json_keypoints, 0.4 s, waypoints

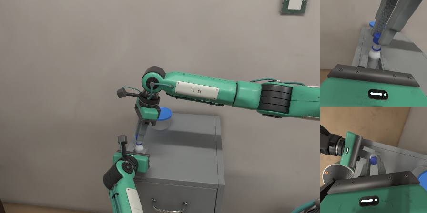R 743 126 110, 9 24 -97, 93 -36 0, 20. L 750 122 40, 61 -75 -26, -77 -63 0, 29. Camera 48 561 673, 70 -53 -48, -60 -80 0
{"right": {"points": [731.9, 96.8, 226.3, 724.4, 132.8, 110.3, 762.2, 118.3, 110.4]}, "left": {"points": [676.6, 211.1, 72.0, 731.1, 106.1, 40.6, 768.7, 136.9, 40.4]}}

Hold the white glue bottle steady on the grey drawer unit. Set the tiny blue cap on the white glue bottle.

{"right": {"points": [731.6, 96.2, 215.9, 733.5, 128.5, 99.9, 752.5, 121.2, 99.9]}, "left": {"points": [676.6, 211.2, 71.7, 742.1, 115.2, 40.2, 757.8, 128.0, 40.1]}}
